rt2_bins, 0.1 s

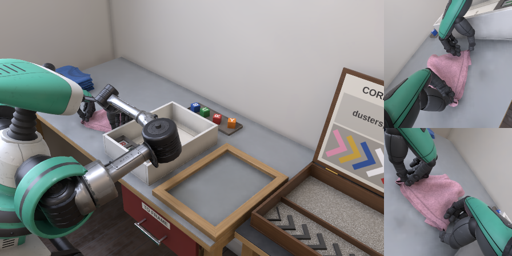R 512 152 25, 0 0 -100, 80 60 1, 28, tips 15 25 124, 21 68 125, 4 68 125, -12 68 122, -28 71 109. L 460 287 28, 0 -1 -100, -90 43 0, 0, tips 14 -42 124, 21 -52 126, 5 -51 124, -12 -47 122, -27 -49 110. Base. Camera -164 -936 873, 58 59 -56, 72 -69 2

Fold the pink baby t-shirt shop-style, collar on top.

0 128 128 127 128 128 128 180 128 128 128 128 128 128 128 128 128 128 128 128 128 128 128 128 128 128 128 128 128 255 128 128 128 128 128 128 128 128 128 128 128 128 128 128 128 128 128 128
